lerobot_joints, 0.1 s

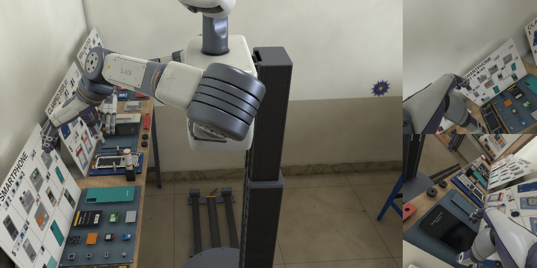R joints 23 61 -29 81 103 -78 -95, 473 -398 36, 10 2 -99, -3 100 2, 81, tips 15 -1 125, 24 95 125, 6 95 126, -10 40 66, -21 39 59. L joints 8 125 19 138 102 -59 59, 390 260 400, 0 0 -100, -100 0 0, 96, tips 15 12 123, 21 -106 124, 4 -106 125, -13 -107 122, -28 -104 102. Torso joints 752. Base. Camera 104 1003 902, -1 -84 -55, -100 2 -2
{"right_j1.pos": 23.0, "right_j2.pos": 61.0, "right_j3.pos": -28.9, "right_j4.pos": 80.9, "right_j5.pos": 102.8, "right_j6.pos": -77.6, "right_j7.pos": -94.9, "right_grip.pos": 84, "right_thumb_x.pos": 15.1, "right_thumb_y.pos": -0.8, "right_thumb_z.pos": 124.7, "right_index_x.pos": 24.1, "right_index_y.pos": 94.7, "right_index_z.pos": 125.0, "right_middle_x.pos": 6.0, "right_middle_y.pos": 94.8, "right_middle_z.pos": 125.6, "right_ring_x.pos": -9.8, "right_ring_y.pos": 40.2, "right_ring_z.pos": 66.3, "right_little_x.pos": -21.0, "right_little_y.pos": 39.3, "right_little_z.pos": 59.3, "left_j1.pos": 8.1, "left_j2.pos": 124.6, "left_j3.pos": 19.0, "left_j4.pos": 137.6, "left_j5.pos": 101.6, "left_j6.pos": -58.9, "left_j7.pos": 58.8, "left_grip.pos": 100, "left_thumb_x.pos": 15.1, "left_thumb_y.pos": 12.0, "left_thumb_z.pos": 123.1, "left_index_x.pos": 21.1, "left_index_y.pos": -105.7, "left_index_z.pos": 124.2, "left_middle_x.pos": 4.0, "left_middle_y.pos": -106.2, "left_middle_z.pos": 125.3, "left_ring_x.pos": -12.5, "left_ring_y.pos": -106.9, "left_ring_z.pos": 121.5, "left_little_x.pos": -28.1, "left_little_y.pos": -104.4, "left_little_z.pos": 102.2, "t1.pos": 752.3, "forward.pos": 0.0, "left.pos": 0.0, "turn_left.pos": 0.0}

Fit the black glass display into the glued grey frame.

{"right_j1.pos": 23.0, "right_j2.pos": 59.5, "right_j3.pos": -29.5, "right_j4.pos": 78.9, "right_j5.pos": 102.0, "right_j6.pos": -77.4, "right_j7.pos": -96.7, "right_grip.pos": 84, "right_thumb_x.pos": 15.2, "right_thumb_y.pos": -0.7, "right_thumb_z.pos": 124.7, "right_index_x.pos": 24.1, "right_index_y.pos": 94.7, "right_index_z.pos": 125.0, "right_middle_x.pos": 5.9, "right_middle_y.pos": 95.1, "right_middle_z.pos": 125.6, "right_ring_x.pos": -9.8, "right_ring_y.pos": 40.4, "right_ring_z.pos": 65.7, "right_little_x.pos": -21.4, "right_little_y.pos": 39.2, "right_little_z.pos": 58.8, "left_j1.pos": 8.1, "left_j2.pos": 124.6, "left_j3.pos": 19.0, "left_j4.pos": 137.6, "left_j5.pos": 101.6, "left_j6.pos": -58.9, "left_j7.pos": 58.8, "left_grip.pos": 100, "left_thumb_x.pos": 15.0, "left_thumb_y.pos": 12.0, "left_thumb_z.pos": 123.1, "left_index_x.pos": 21.1, "left_index_y.pos": -105.7, "left_index_z.pos": 124.2, "left_middle_x.pos": 4.0, "left_middle_y.pos": -106.2, "left_middle_z.pos": 125.3, "left_ring_x.pos": -12.6, "left_ring_y.pos": -106.9, "left_ring_z.pos": 121.5, "left_little_x.pos": -28.2, "left_little_y.pos": -104.4, "left_little_z.pos": 102.2, "t1.pos": 752.3, "forward.pos": 0.0, "left.pos": -0.2, "turn_left.pos": 0.0}
